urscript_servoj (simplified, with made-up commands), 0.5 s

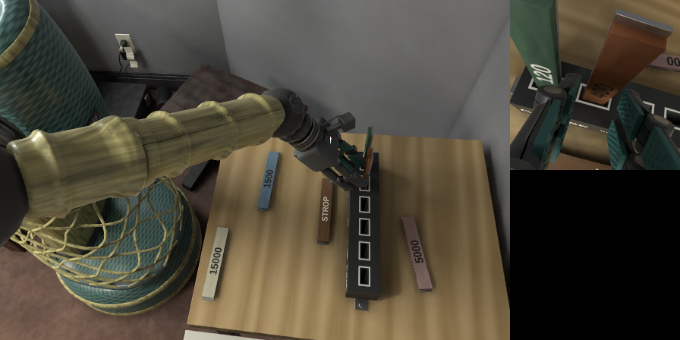R joints 135 23 41 112 -104 -43 89, 809 -59 88, 62 4 -78, 7 -100 0, 36. Torso joints 470. Camera 768 -529 850, -18 50 -85, 98 20 -9
servoj([2.3607, 0.4058, 0.7213, 1.9584, -1.8105, -0.7495, 1.5510])
rq_move(173)
set_torso([0.470])

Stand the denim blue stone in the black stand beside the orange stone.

servoj([2.5189, 0.2642, 0.6810, 2.0934, -1.8130, -0.9397, 1.3961])
